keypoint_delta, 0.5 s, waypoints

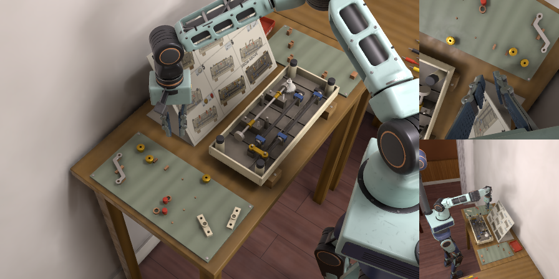R -97 988 794, 0 100 0, -100 0 -4, 21. Base. Camera 1093, -1 79 61, 100 1 0

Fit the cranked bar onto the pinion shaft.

R352543441494501518504500484 B500500500
